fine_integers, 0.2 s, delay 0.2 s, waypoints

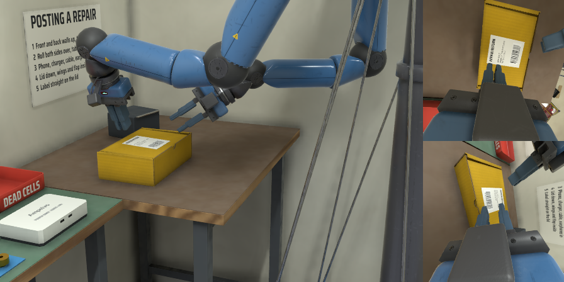R 453 83 122, 69 49 -53, 59 5 81, 25. L 561 170 129, -2 -40 -92, -100 -6 5, 7. Base. Camera -241 1262 492, 43 -85 -29, -89 -45 0
45285,8301,12219,14785,20221,13132,2455,56073,16962,12865,20509,-19068,3704,727,0,0,0

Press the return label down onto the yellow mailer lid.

42116,-929,16619,14946,20090,13032,6975,53864,28399,16865,21032,-19406,5548,4600,-49,25,3
